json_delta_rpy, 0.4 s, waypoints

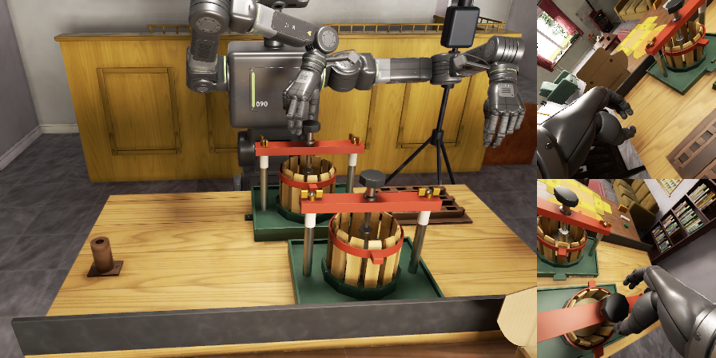R 301 61 287, 0 0 -100, 79 -61 0, 73, tips 9 -1 124, 24 87 126, 6 88 126, -10 40 66, -22 39 60. L 417 506 282, 1 0 -100, -96 26 -1, 19, tips 15 -29 125, 24 -64 126, 7 -64 126, -10 -40 66, -21 -39 60. Base. Camera 1340 -110 674, -88 7 -46, 7 100 0

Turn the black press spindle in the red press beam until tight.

{"right": {"position": {"x": 27.7, "y": 15.4, "z": -0.8}, "rotation": {"roll": -1.0, "pitch": 0.9, "yaw": 0.0}, "grip": 0.63, "thumb": {"thumb_x": 10.5, "thumb_y": 6.0, "thumb_z": 1.2}, "index": {"index_x": 0.0, "index_y": 0.2, "index_z": 0.0}, "middle": {"middle_x": 0.0, "middle_y": 0.2, "middle_z": 0.0}, "ring": {"ring_x": 0.0, "ring_y": 0.0, "ring_z": -0.2}, "little": {"little_x": 0.2, "little_y": 0.0, "little_z": 0.1}}, "left": {"position": {"x": 1.1, "y": -1.1, "z": 0.1}, "rotation": {"roll": 0.4, "pitch": 0.2, "yaw": 0.8}, "thumb": {"thumb_x": 0.0, "thumb_y": 0.1, "thumb_z": 0.0}, "index": {"index_x": 0.0, "index_y": -0.1, "index_z": 0.0}, "middle": {"middle_x": 0.0, "middle_y": -0.1, "middle_z": 0.0}, "ring": {"ring_x": 0.0, "ring_y": 0.0, "ring_z": 0.1}, "little": {"little_x": 0.2, "little_y": 0.0, "little_z": 0.0}}, "base": {"forward": 0.6, "left": 0.2, "turn_left": 0.0}}
